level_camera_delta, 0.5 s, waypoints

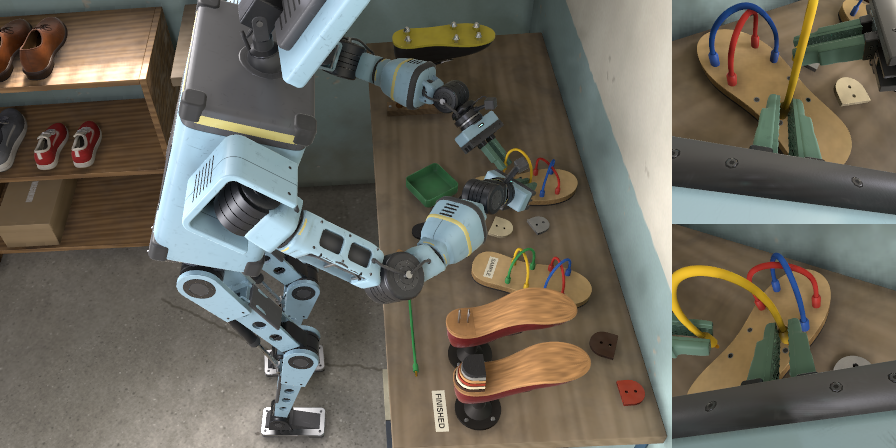R 368 1370 1265, 63 49 60, 69 -1 -72, 10. L 320 1370 1341, 58 51 -64, -74 0 -67, 10. Base. Camera 1440, -5 76 65, 100 7 0

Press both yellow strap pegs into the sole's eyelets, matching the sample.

R496517506500501501490 L500518495500500500490 B500500500
